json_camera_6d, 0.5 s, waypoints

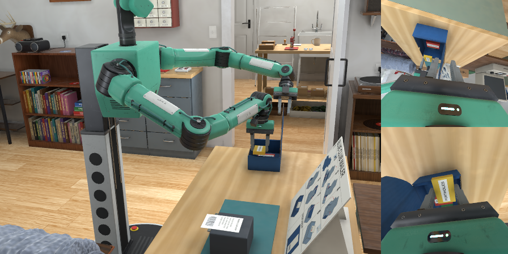R 296 89 1669, 4 94 33, -96 -5 27, 49. L 444 -73 1856, -16 92 -36, 97 8 -24, 30. Base. Camera 1563, -4 -95 -32
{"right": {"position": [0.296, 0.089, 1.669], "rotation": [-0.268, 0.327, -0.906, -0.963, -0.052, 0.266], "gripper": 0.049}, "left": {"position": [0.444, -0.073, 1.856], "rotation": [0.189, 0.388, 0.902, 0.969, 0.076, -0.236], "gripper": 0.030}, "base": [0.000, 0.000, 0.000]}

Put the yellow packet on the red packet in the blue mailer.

{"right": {"position": [0.327, 0.064, 1.740], "rotation": [-0.261, 0.333, -0.906, -0.964, -0.044, 0.261], "gripper": 0.034}, "left": {"position": [0.444, -0.073, 1.856], "rotation": [0.190, 0.388, 0.902, 0.969, 0.075, -0.236], "gripper": 0.030}, "base": [0.000, 0.000, 0.000]}
